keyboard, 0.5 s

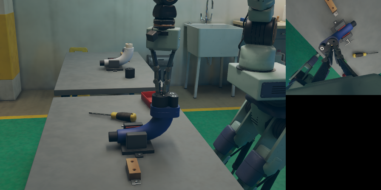R 64 284 979, 0 100 -1, -98 0 21, 8. Base. Camera 476, 1 30 95, 100 -2 0

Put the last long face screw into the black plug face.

> d1 s1 e45 x8
